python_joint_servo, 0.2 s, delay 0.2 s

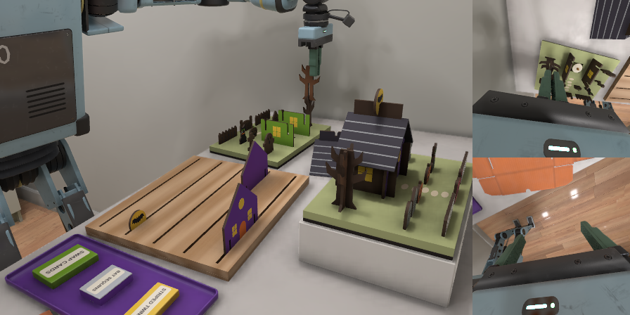R joints 68 102 -48 119 -82 90 -160, 310 -507 1057, 0 0 -100, 0 -100 0, 110. L joints 92 82 -77 74 88 -88 -3, 404 656 985, -1 0 -100, 10 -99 0, 4. Torso joints 477. Base. Camera 1026 -334 1235, -63 67 -40, 74 67 -5
right.servo_j([1.185, 1.783, -0.837, 2.076, -1.423, 1.563, -2.799])
right.gripper.move(0.110)
left.servo_j([1.600, 1.440, -1.337, 1.287, 1.543, -1.540, -0.054])
left.gripper.move(0.004)
torso.move(0.477)
base.move(0.000, 0.000, 0.000)

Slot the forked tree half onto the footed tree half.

left.servo_j([1.531, 1.429, -1.360, 1.273, 1.559, -1.448, -0.058])
left.gripper.move(0.000)
